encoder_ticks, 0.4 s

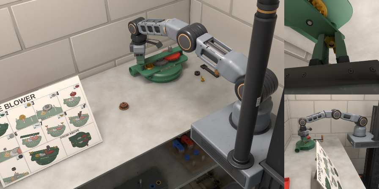R joints -11 67 39 0 74 135, 684 118 130, 0 0 -100, -83 56 0, 16. Torso joints 583. Base. Camera -552 787 1015, 69 -37 -62, -52 -85 -7
1926,2812,2491,2050,2888,3581,16,583,0,0,2048

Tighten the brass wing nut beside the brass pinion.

1924,2815,2488,2043,2890,3963,50,583,0,0,2048
